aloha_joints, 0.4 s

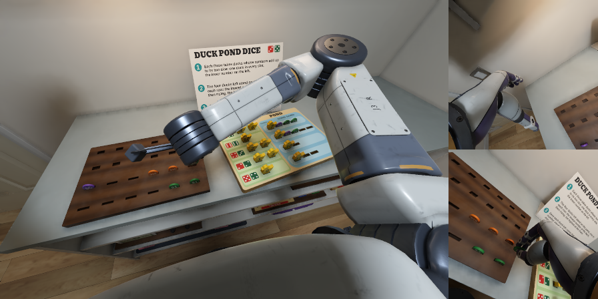R joints 102 19 -95 130 62 -94 109, 407 8 909, 0 0 -100, 100 4 0, 1, tips 15 36 124, 24 52 126, 6 53 125, -10 42 56, -22 42 51. L joints 119 49 -75 67 82 -96 17, 607 381 1218, 0 0 -100, -100 0 0, 96, tips 15 12 123, 21 -106 124, 4 -106 125, -13 -107 122, -28 -104 102. Torso joints 580. Base. Head -15 51. Camera 124 -19 1286, 61 -16 -78, -25 -97 0
[2.083, 0.860, -1.315, 1.177, 1.431, -1.679, 0.298, 1.00, 0.015, 0.012, 0.123, 0.021, -0.106, 0.124, 0.004, -0.106, 0.125, -0.013, -0.107, 0.122, -0.028, -0.104, 0.102, 1.777, 0.329, -1.660, 2.267, 1.090, -1.640, 1.905, 0.01, 0.015, 0.036, 0.124, 0.024, 0.052, 0.126, 0.006, 0.053, 0.125, -0.010, 0.042, 0.056, -0.022, 0.042, 0.051, 0.580, 0.000, 0.000, 0.000, -0.255, 0.893]

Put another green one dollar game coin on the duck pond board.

[2.083, 0.860, -1.315, 1.177, 1.431, -1.679, 0.299, 1.00, 0.015, 0.012, 0.123, 0.021, -0.106, 0.124, 0.004, -0.106, 0.125, -0.013, -0.107, 0.122, -0.028, -0.104, 0.102, 1.768, 0.709, -1.685, 2.357, 1.039, -1.506, 1.638, 0.00, 0.017, 0.050, 0.120, 0.022, 0.044, 0.122, 0.005, 0.048, 0.122, -0.011, 0.043, 0.056, -0.021, 0.042, 0.051, 0.580, 0.000, 0.000, 0.000, -0.255, 0.893]
